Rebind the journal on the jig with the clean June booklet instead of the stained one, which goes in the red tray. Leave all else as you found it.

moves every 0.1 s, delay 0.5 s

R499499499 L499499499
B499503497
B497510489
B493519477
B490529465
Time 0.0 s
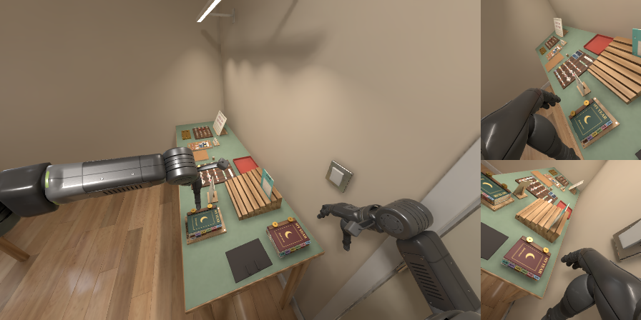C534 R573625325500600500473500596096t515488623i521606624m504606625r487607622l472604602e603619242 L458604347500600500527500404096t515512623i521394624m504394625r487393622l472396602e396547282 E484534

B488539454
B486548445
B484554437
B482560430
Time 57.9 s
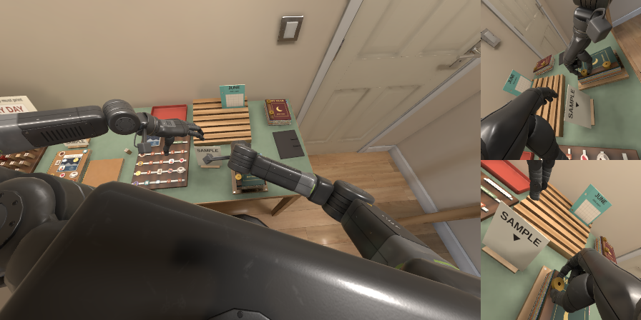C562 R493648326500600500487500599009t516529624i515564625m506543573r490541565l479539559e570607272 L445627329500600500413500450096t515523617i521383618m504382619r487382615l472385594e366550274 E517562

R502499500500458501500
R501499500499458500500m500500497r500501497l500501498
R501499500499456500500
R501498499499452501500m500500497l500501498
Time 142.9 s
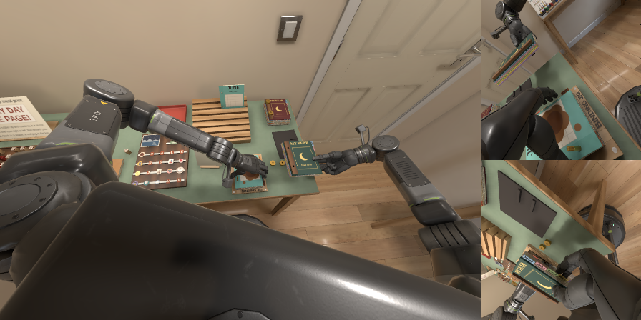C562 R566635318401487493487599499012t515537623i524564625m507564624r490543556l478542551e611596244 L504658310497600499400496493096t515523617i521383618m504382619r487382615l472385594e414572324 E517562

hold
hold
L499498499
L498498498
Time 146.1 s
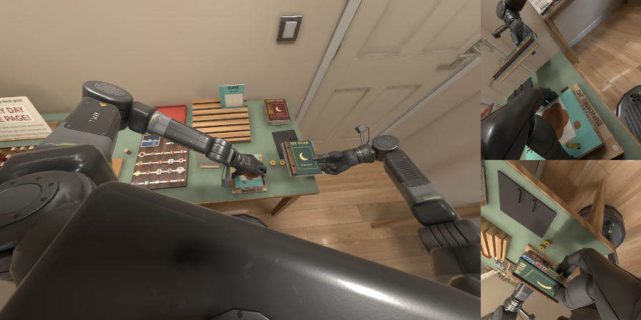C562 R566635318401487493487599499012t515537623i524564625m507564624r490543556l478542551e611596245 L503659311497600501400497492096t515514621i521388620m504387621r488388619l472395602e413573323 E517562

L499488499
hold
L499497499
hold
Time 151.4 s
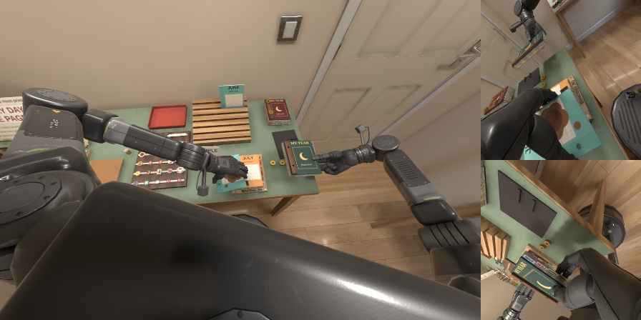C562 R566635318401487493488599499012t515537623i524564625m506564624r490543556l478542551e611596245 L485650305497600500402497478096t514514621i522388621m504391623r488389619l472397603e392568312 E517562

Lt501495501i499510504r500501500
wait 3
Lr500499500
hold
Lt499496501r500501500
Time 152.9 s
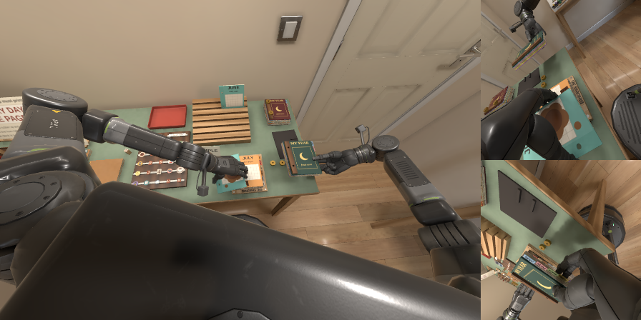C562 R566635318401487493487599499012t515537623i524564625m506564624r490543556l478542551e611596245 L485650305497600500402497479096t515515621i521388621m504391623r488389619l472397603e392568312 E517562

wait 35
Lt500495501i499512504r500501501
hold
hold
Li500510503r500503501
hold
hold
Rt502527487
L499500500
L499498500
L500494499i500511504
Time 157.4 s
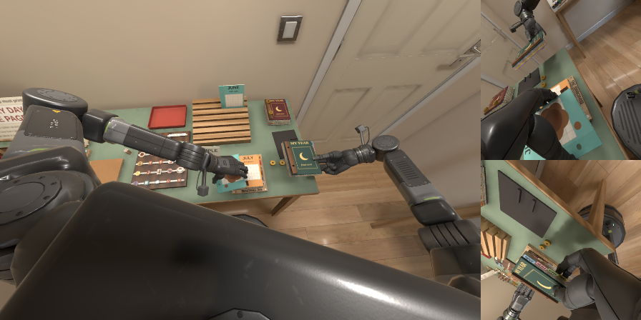C562 R566635318401487493487599499012t515537623i524564625m506564624r490543556l478542551e611596245 L485650305497600500402497479096t515515621i521389621m504391623r488390620l472397603e392568312 E517562

L500486499
L498476501
L495468506500498500500
L489465513499496500500
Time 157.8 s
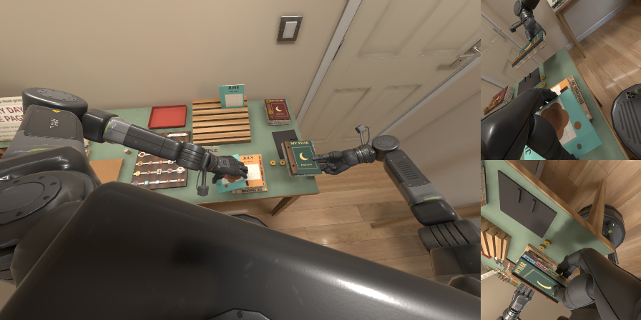C562 R566635318401487493487599499012t515537623i524564625m506564624r490543556l478542551e611596245 L485650305497600500402497479096t515515621i521389621m504391623r488390620l472397603e392568312 E517562

L481467522499493500500e479470486
L473473531499489501500e476473480
L466480539499483501500e475481474
L462487544498480501500e477488473
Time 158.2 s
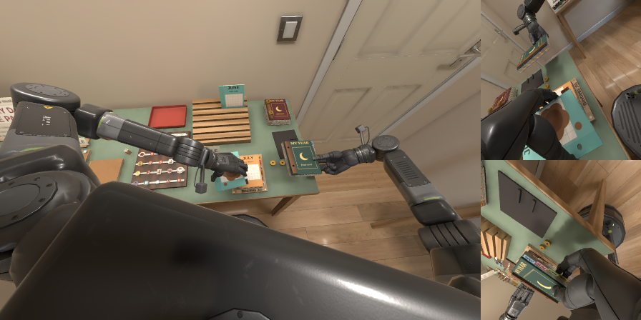C562 R566635318401487493487599499012t515537623i524564625m506564624r490543556l478542551e611596245 L484643306497600500402497478096t515515621i521389621m504391623r488391620l472397603e391565312 E517562

L459494547498478500500e480491475
L458497549498477501500
L457500550498476501500
L456500551498475501500
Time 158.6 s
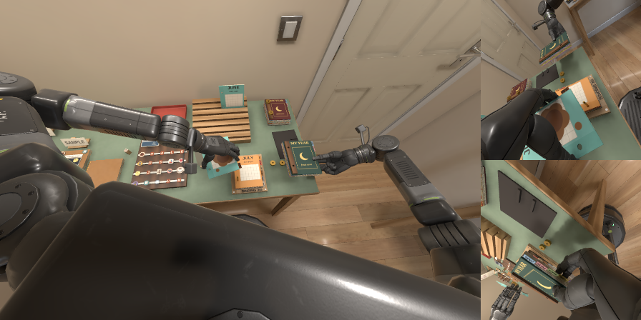C562 R566635318401487493487599499012t515537623i524564625m506564624r490543556l478542551e611596245 L476631316496600498406496466096t515515621i521389621m504391623r488391620l472397603e383554306 E517562

L456501550498476501500
L458502549499477501500
L459504549499477501500
L459507549499477501500
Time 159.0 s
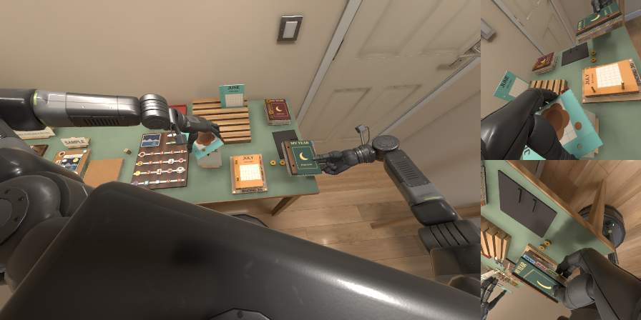C562 R566635318401487493488599499012t515537623i524564625m506564624r490543556l478542551e611596245 L461629334497600494419494441096t515515621i521389621m504391623r488391620l472397603e375550296 E517562

L459510548498477501500e510499516
L459512548498478501500
L459512548499478502500
R500499499 L461514544499479502500
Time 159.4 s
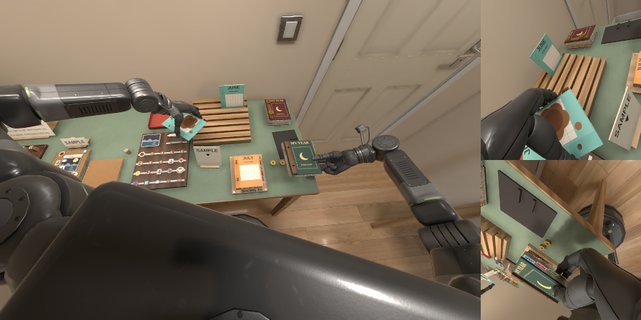C562 R566635318401488493488599499012t515537623i524564625m506564624r490543556l478542551e611596245 L441630358499599490448491415096t515515621i521389621m504391623r488391620l472397603e374550294 E517562

L465517540499482501500
L470521534500487501500
L476523528501491501500
L482522522500494501500
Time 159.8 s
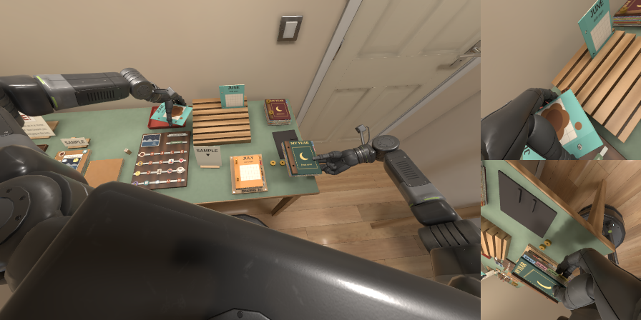C562 R566635318401488493488599499012t515537623i524564625m506564624r490543556l478542551e611596245 L426634376502599487474488404096t515515621i521389621m504391623r488391620l472397603e378550300 E517562

L488517515500496501500
L493510508
L497504502501499501500
hold
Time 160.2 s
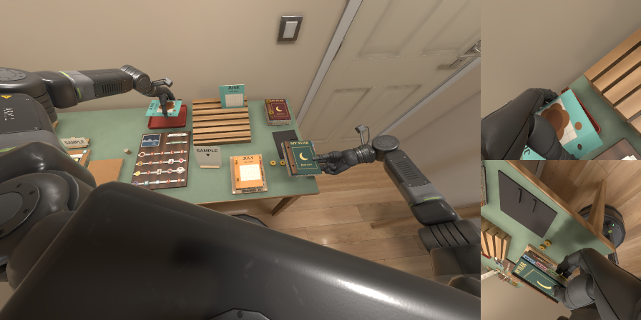C562 R566635318401488493488599499012t515537623i524564625m506564624r490543556l478542551e611596244 L410643394505599485501485401096t515515621i521389621m504391623r488391620l472397603e386554309 E517562

L501498499
hold
hold
hold
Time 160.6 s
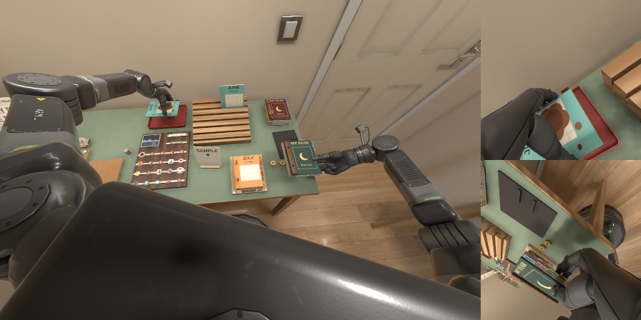C562 R566635318401488493488599499012t515537623i524564625m506564624r490543556l478542551e611596244 L405649400505599485506485401096t515515621i521389621m504391623r488391620l472397603e393561314 E517562

hold
hold
hold
hold
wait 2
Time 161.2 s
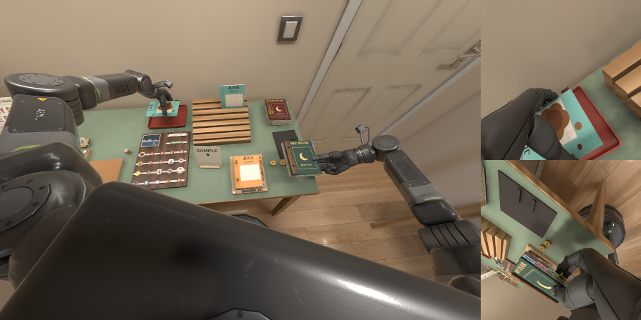C562 R566635318401488493488599499012t515537623i524564625m506564624r490543556l478542551e611596244 L405649400505599486507485401096t515515621i521389621m504391623r488391620l472397603e394561314 E517562

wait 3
Lt498494501i499510503r501501501
hold
hold
Lt499495501i499509503r500504501
hold
hold
Li500510503r500502501
hold
hold
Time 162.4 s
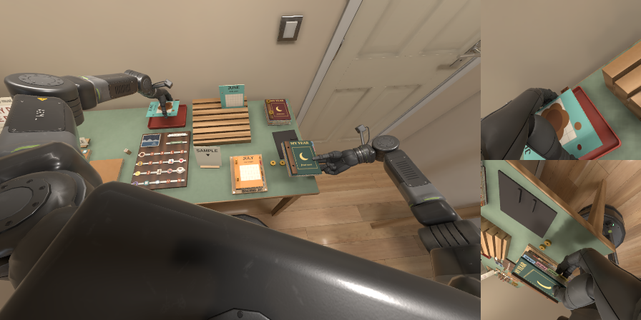C562 R566635318401488493488599499012t515537623i524564625m506564624r490543556l478542551e611596244 L405649400505599486507485401096t514515621i521389621m504391623r488390620l472397603e394561314 E517562

hold
Lt500494501r500504501
hold
hold
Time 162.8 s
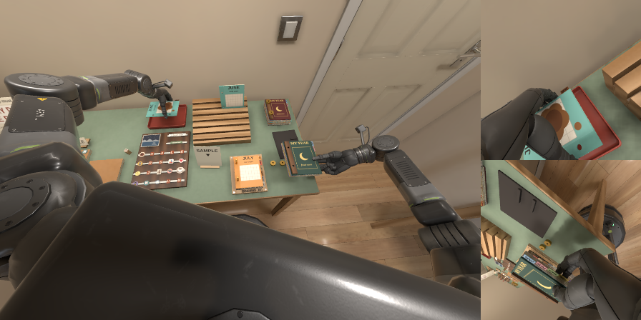C562 R566635318401488493488599499012t515537623i524564625m506564624r490543556l478542551e611596244 L405649400505599486507485401096t514515621i521390621m504391623r488391621l472397603e394561314 E517562

hold
Lr500502501
hold
hold
hold
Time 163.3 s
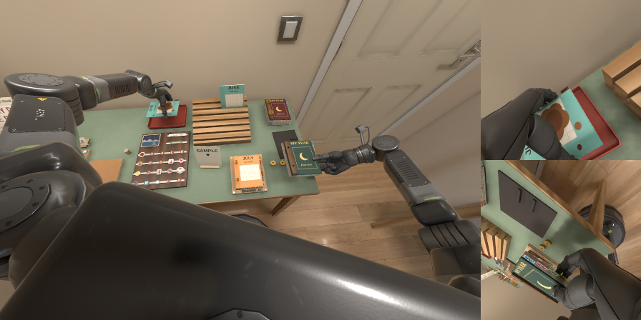C562 R566635318401488493488599499012t515537623i524564625m506564624r490543556l478542551e611596244 L405649400505599486507485401096t515515621i521390621m504391623r488391621l472397603e394561314 E517562

hold
hold
hold
hold
hold
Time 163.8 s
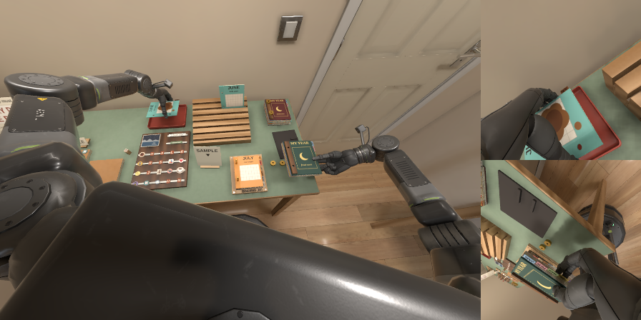C562 R566635318401488493488599499012t515537623i524564625m506564624r490543556l478542551e611596244 L405649400505599486507485401096t515515621i521390621m504391623r488391621l472397603e394561314 E517562

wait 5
Ri497484495
hold
hold
Ri498484494
hold
Rt501527487 Lt498494501i500509503
hold
hold
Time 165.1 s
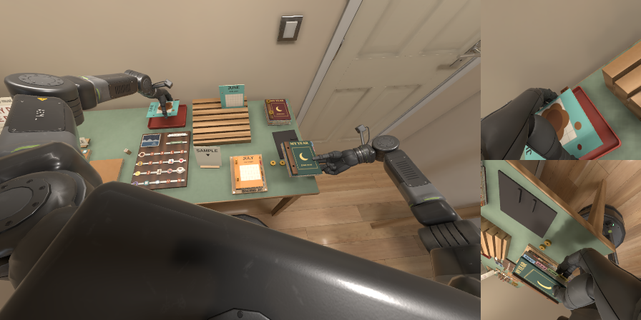C562 R566635318401488493488599499012t515537623i523564625m506564624r490543556l478542551e611596244 L405649400505599486507485401096t515515621i521390621m504391623r488391621l472397603e394561314 E517562

hold
Rt502527488
hold
hold
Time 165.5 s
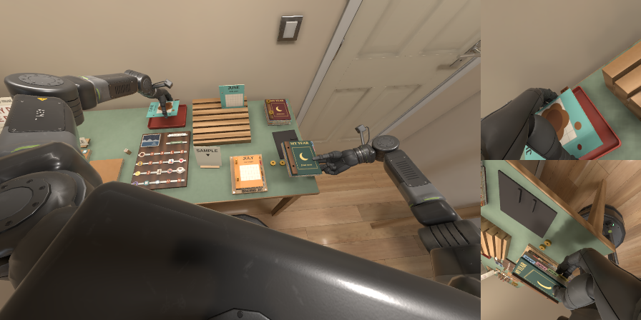C562 R566635318401488493488599499012t515537623i523564625m506564624r490543556l478542551e611596244 L405649400505599486507485401096t515515621i521390621m504391623r488391621l472397603e394561314 E517562

Rt503527487i498485495
hold
hold
hold
hold
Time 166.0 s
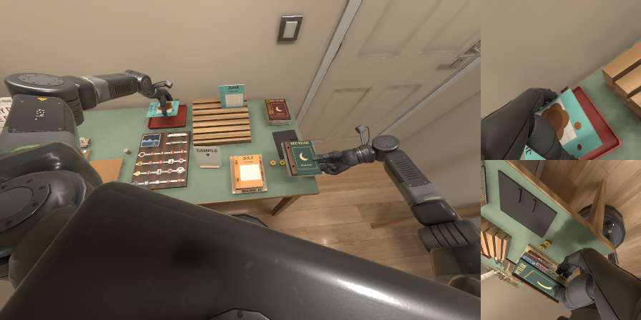C562 R566635318401488493488599499012t514537623i523564625m506564624r490543556l478542551e611596244 L405649400505599486507485401096t515515621i521390621m504391623r488391621l472397603e394561314 E517562

hold
hold
hold
Lr501502500
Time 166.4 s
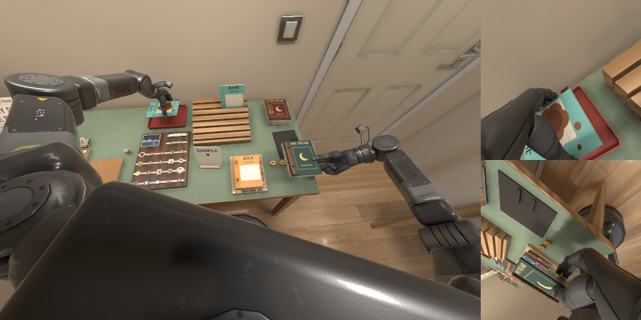C562 R566635318401488493488599499012t515537623i523564625m506564624r490543556l478542551e611596244 L405649400505599486507485401096t515515621i521390621m504391623r488391621l472397603e394561314 E517562

hold
hold
Lr500501500
hold
Lt500495501r499500500
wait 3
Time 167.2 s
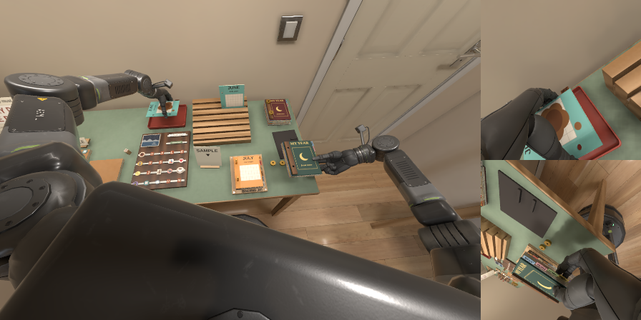C562 R566635318401488493488599499012t515537623i523564625m506564624r490543556l478542551e611596244 L405649400505599486507485401096t514515621i521390621m504391623r488390620l472397603e394561314 E517562

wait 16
Lt501494501i499509503r501500500
hold
L501502498
L501507497500500499500
L501513496501499498500e504506503
Rt503527487 L501517496
L501517497
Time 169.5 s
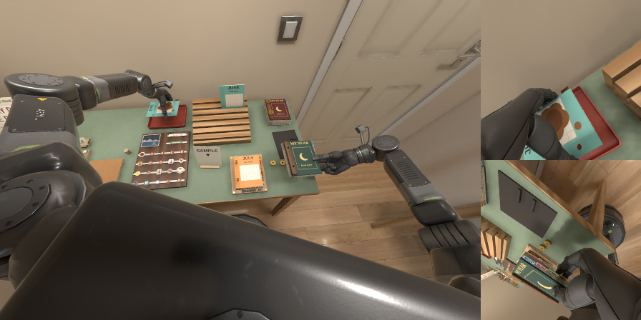C562 R566635318401488493488599499012t515537623i523564625m506564624r490543556l478542551e611596244 L405649400505599486507485401096t515515621i521389621m504391623r488390620l472397603e394561314 E517562

L501515498
L500510499t498495501r499500500
L500507499
L500503499
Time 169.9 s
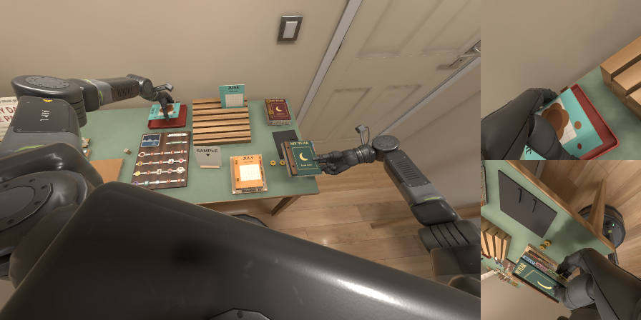C562 R566635318401488493488599499012t515537623i523564625m506564624r490543556l478542551e611596244 L405653400506599486507486401096t516514621i521389621m504391623r488389620l472397603e394563315 E517562

hold
hold
hold
hold
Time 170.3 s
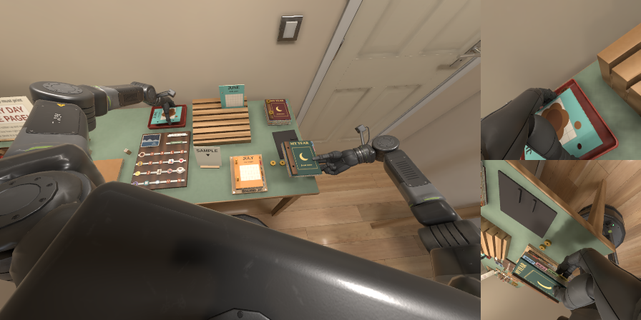C562 R566635318401488493488599499012t515537623i523564625m506564624r490543556l478542551e611596244 L405660399507599486508486401096t515514621i521389621m504391623r488389620l472397603e397567315 E517562

L501498499
L501497499
hold
hold
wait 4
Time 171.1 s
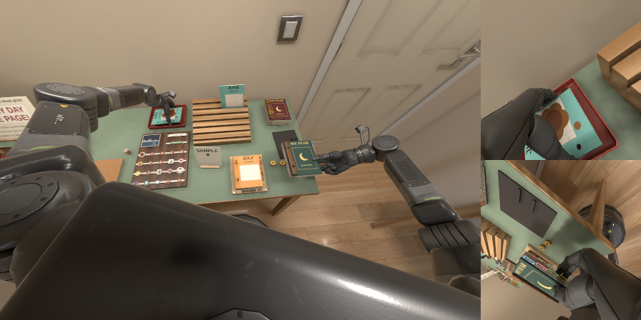C562 R566635318401488493488599499012t515537623i523564625m506564624r490543556l478542551e611596244 L405661399507599487508486401096t515514621i521389621m504391623r488389620l472397603e397568316 E517562

Lt500497501i500506502
Lt500499500i500501500
Lt500501499i500499499m500499499r500499499
Lt500501499i500498499m500498499r500498499l500499499
Lt500502499i500498499m500497498r500497498l500498499
Lt500503498i500498498m500497498r500497498l500496498
Lt500504498i500498498m500497498r500495497
Lt500504499i500498499m500496499l500492494
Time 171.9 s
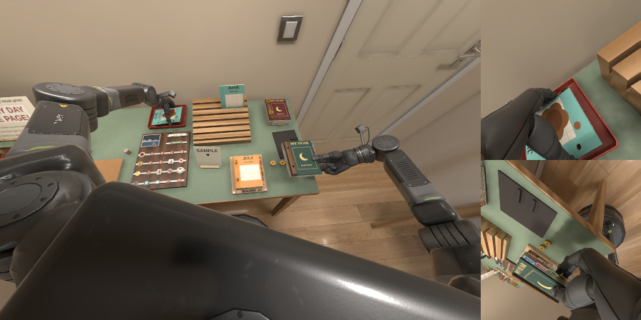C562 R566635318401488493488599499012t515537623i523564625m506564624r490543556l478542551e611596244 L405660399507599487508486401096t515515621i521388621m504391623r487389620l472397603e397567316 E517562

L501497499t500503499l500493495
L501494498
L501487498t500501499m500499499l500496497
L503477497501501501500l499496497
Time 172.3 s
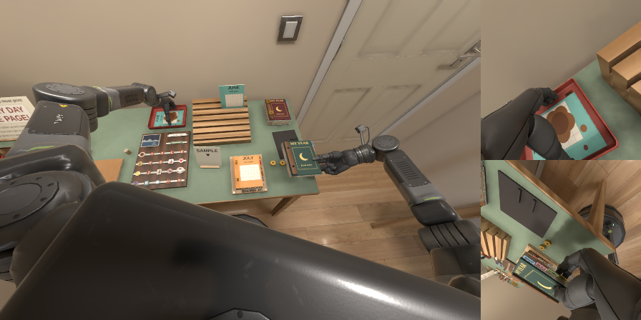C562 R566635318401488493488599499012t515537623i523564625m506564624r490543556l478542551e611596244 L405660399506599487508486401096t515518619i521386619m504388620r487386617l472395602e397567316 E517562

L508468495503504503500t500501499i500499499m500498499r500500499
L518462489507509507500e481465491
L526461484510512511500t500501500m500499500l500499499
L533464481512515513500
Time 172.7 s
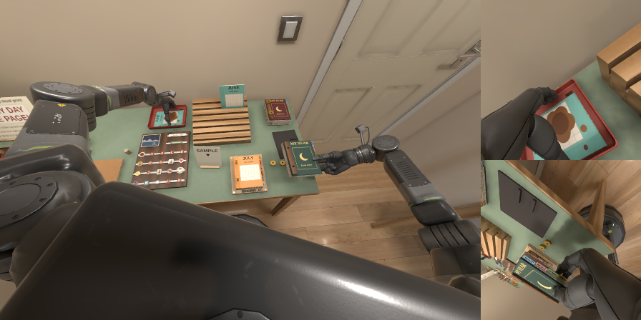C562 R566635318401488493488599499012t515537623i523564625m506564624r490543556l478542551e611596244 L406659399506599487507486401096t515522618i521384618m504384620r487382616l472389598e397567316 E517562

L536468482514516514500
L539469483516518515500
L546468483518521518500
L553468482521524521500
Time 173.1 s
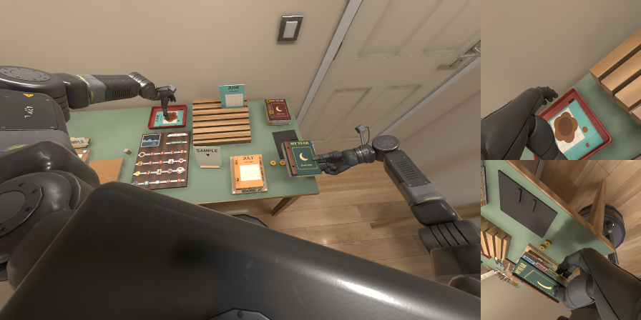C562 R566635318401488492488599499012t515537623i523564625m506564624r490543556l478542551e611596244 L410646397499600493500493400096t515523617i521383617m504382619r487383615l471386595e391557313 E517562

L555470483522525522500e506499507
L557472485522525523500
L557476488522525523500
L557481493522525523500
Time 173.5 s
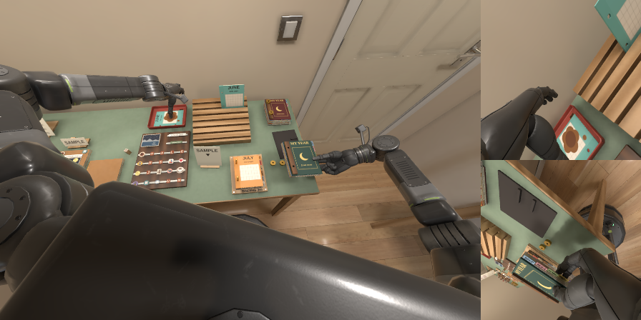C562 R566635318401487493488599499012t515537623i523564625m506564624r490543556l478542551e611596244 L422634392482597513480509403096t515523617i521383617m504382619r487382615l472387596e384551307 E517562

L556488500521525522500e529505524
L556496506521525522500
L552504510520523521500
L545513511519521518500
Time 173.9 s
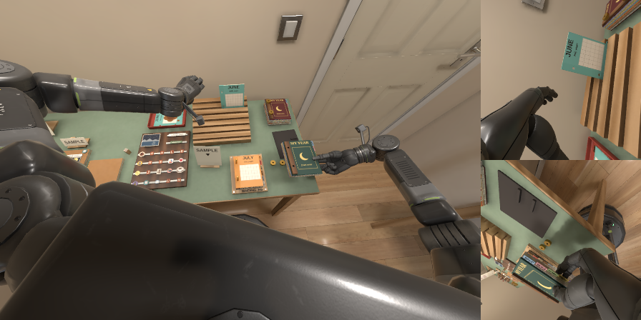C562 R566635318401487493488599499012t515537623i523564625m506564624r490543556l478542551e611596245 L447619386464575556438526426096t515523617i521383617m504382619r487382615l472387596e385550309 E517562

L537521512516519516500
L526528510513515513500
L516530507509511509500
L509527504506507506500
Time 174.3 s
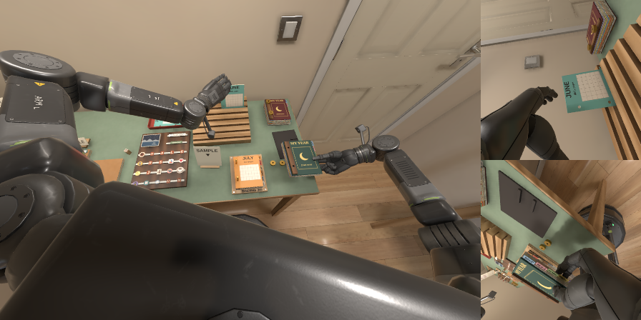C562 R566635318401487493488599499012t515537623i523564625m506564624r490543556l478542551e611596245 L470615388471542586410519460096t515523617i521383617m504382619r487382615l472387596e397553318 E517562

L504518502503504503500
L501510500501502501500
hold
hold
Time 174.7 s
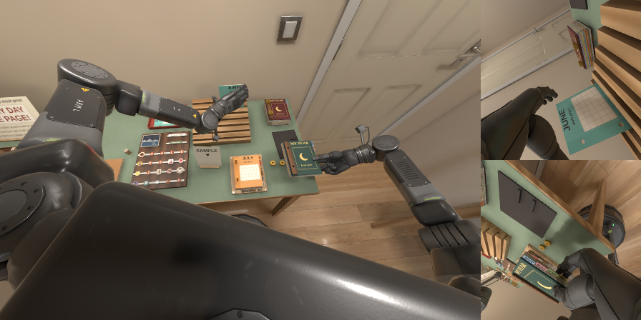C562 R566635318401487493487599499012t515537623i523564625m506564624r490543556l478542551e611596244 L485624393487517598401504486096t515523617i521383617m504382619r487382615l472387596e409561324 E517562

hold
hold
L499499500
L498499500
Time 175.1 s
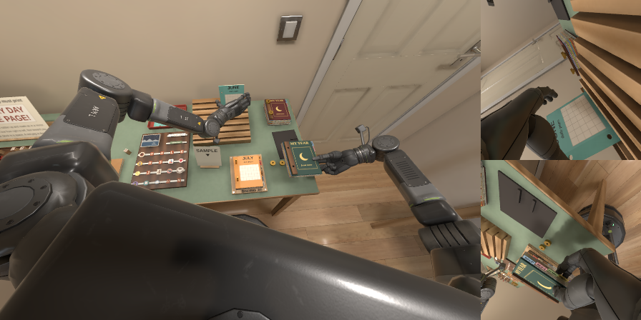C562 R566635318401487493488599499012t515537623i523564625m506564624r490543556l478542551e611596244 L487631394492513599400500492096t515523617i521383617m504382619r487382615l472387596e414568325 E517562

L498499500
hold
hold
hold
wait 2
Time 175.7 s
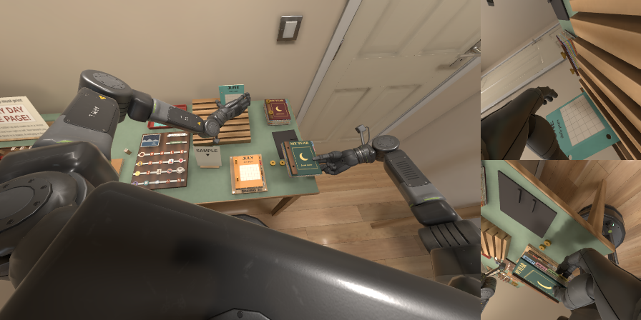C562 R566635318401487493487599499012t515537623i523564625m506564624r490543556l478542551e611596244 L487631394492513599400500492096t515523617i521383617m504382619r487382615l472387596e414568325 E517562

L499499499501500500500
hold
hold
hold
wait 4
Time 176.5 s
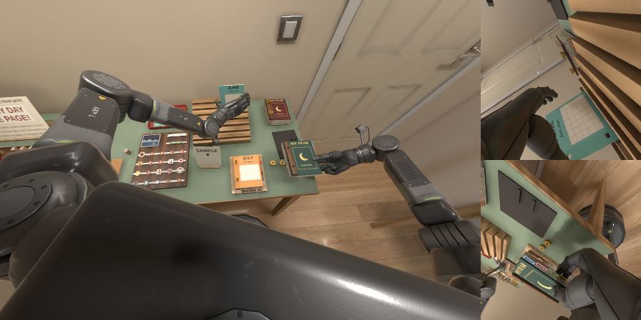C562 R566635318401487493487599499012t515537623i523564625m506564624r490543556l478542551e611596244 L486631395492512599400500492096t515523617i521383617m504382619r487382615l472387596e414568325 E517562

hold
Rt504527487i499485495
hold
Rt503527487
Ri497486495m499488495
Ri497486495
hold
Ri498485495
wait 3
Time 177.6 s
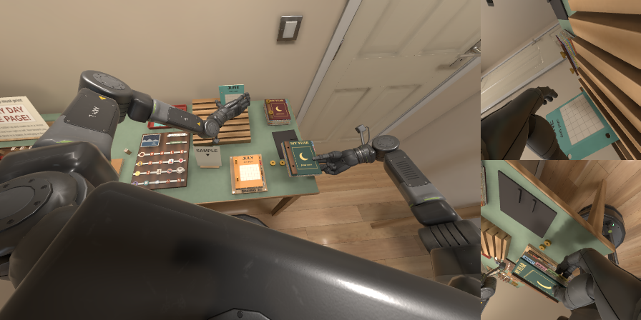C562 R566635318401487493487599499012t515537623i524564625m506564624r490543556l478542551e611596244 L487631395492512599400500492096t515523617i521383617m504382619r487382615l472387596e414568325 E517562

hold
hold
hold
hold
hold
